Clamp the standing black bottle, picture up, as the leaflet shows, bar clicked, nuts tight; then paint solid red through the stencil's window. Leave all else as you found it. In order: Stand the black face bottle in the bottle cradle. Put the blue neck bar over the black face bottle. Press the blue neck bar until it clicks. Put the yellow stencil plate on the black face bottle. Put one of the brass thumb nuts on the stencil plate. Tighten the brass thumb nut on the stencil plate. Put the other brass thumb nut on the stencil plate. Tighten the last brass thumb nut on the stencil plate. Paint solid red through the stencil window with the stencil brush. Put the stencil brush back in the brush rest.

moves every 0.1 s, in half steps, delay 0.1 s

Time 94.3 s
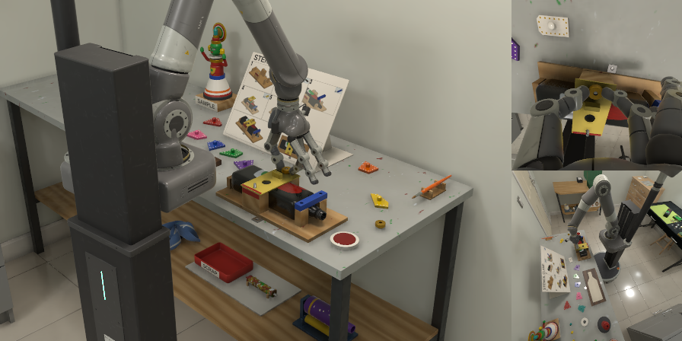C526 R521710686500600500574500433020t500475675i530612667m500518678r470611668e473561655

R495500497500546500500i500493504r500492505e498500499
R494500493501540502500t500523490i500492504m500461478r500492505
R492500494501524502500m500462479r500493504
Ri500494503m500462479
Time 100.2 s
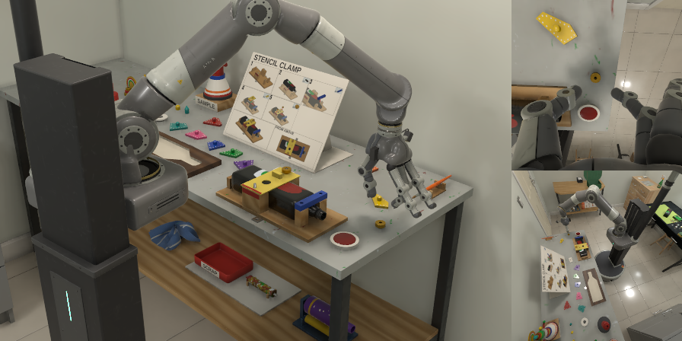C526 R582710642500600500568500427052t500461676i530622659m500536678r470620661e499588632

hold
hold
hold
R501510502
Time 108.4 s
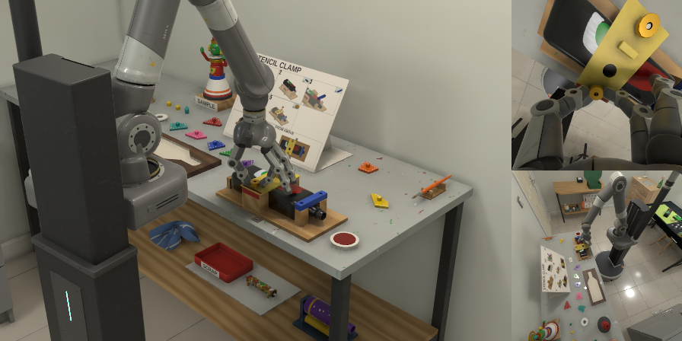C526 R498710665500600500595500468022t500475676i530597675m500521677r470597675e455559632

R500504500500570500500m500489497
R500504500500556500500r500499500
R500504500500532500500
hold
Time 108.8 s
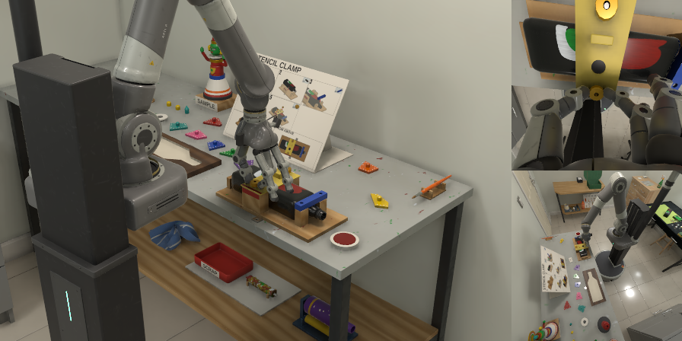C526 R499710665500600500571500429022t500475675i530595676m500521677r470595676e453559634

hold
R500504500500500500500t500505499m500491498
Rt500502499m500497499
Rt500499500m500501500
R500502500t500498500m500502500
Rt500497500m500503500
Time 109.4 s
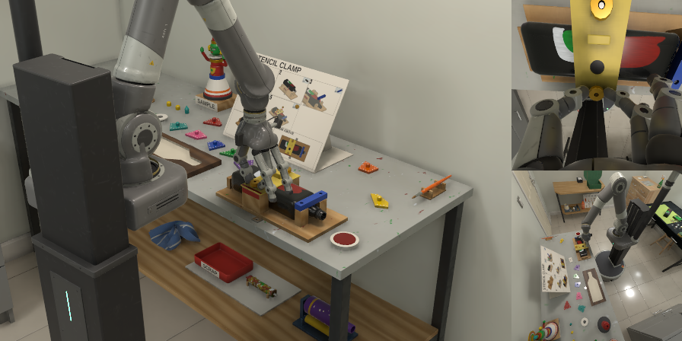C526 R499710665500600500569500428025t500474675i530595676m500522678r470594676e453559634

hold
Rt500498500i500502499m500502500r500502499
Ri500514492m500502500r500514493
Ri500517491r500520489
Ri500516490m500502500r500517490
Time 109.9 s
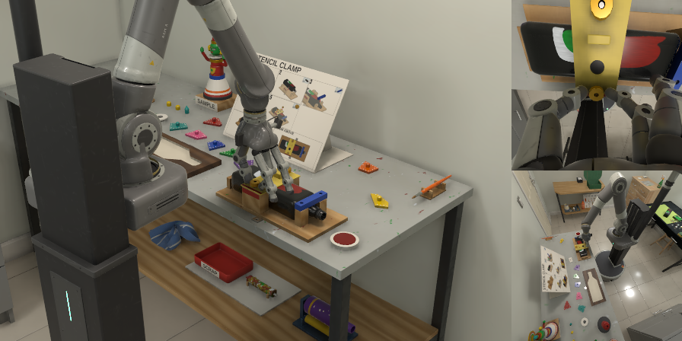C526 R499710665500600500569500428031t500471676i530602672m500525678r470602672e453559634

Ri500515489r500515490
R508496491i500513490r500512491
R519494486
R538496495i500505496
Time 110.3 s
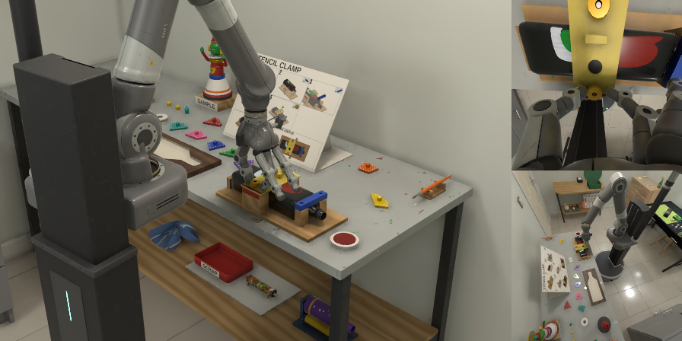C526 R500710664500600500569500428034t500469676i530622659m500527678r470622659e453559634

R550498513r500502498
R510500541t500507499
R458500556t500507499r500503497
R447500518t500502500
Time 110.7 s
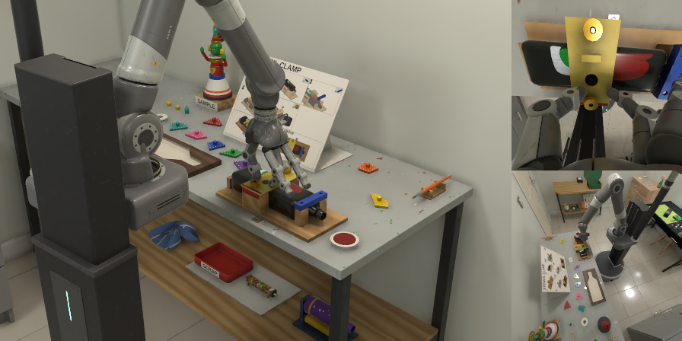C526 R503710670499600500569500428034t500470676i530624657m500527678r470622660e456561636

R463500467
R459500454t500499500r500504496
R447500461m500496500
R489500455m500494499
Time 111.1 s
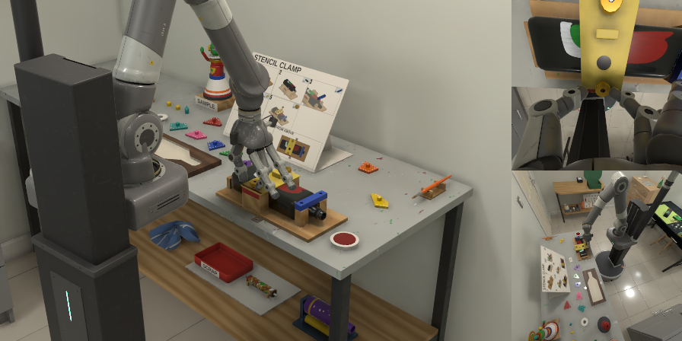C526 R494710665500600500569500428037t500471676i530624657m500532679r470622659e451558633

R544500443r500503497
R555502482m500499500
R537500533r500503497
R546498549r500505496
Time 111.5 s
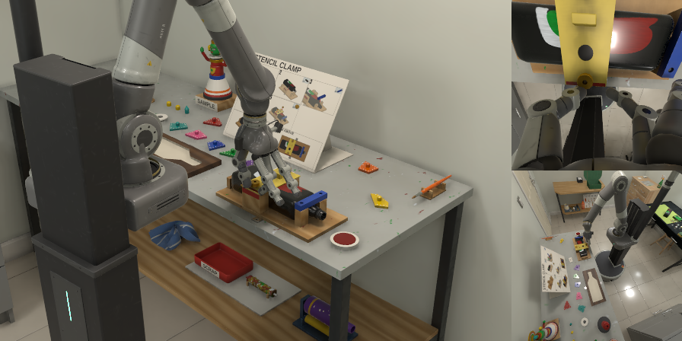C526 R498710659499600500569501428035t500468676i530624657m500527678r470621660e452558631

R561500538t500505499r500503497
R515502544t500508498r500503497
R456500557t500508498r500501499
R445498520t500502500
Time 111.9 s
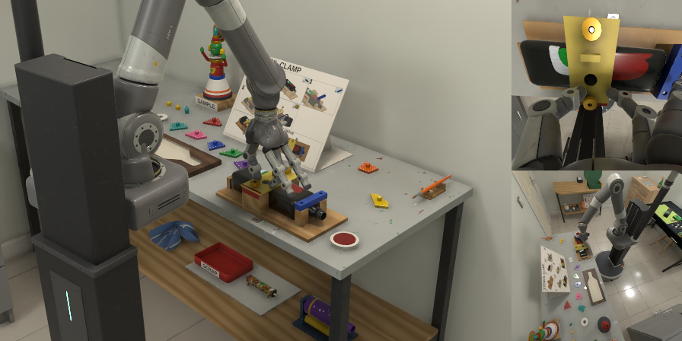C526 R503710670499600500569501428033t500470676i530625657m500527678r470624657e456561636

R465500466
R461500453
R446500464t500499500
R487500456
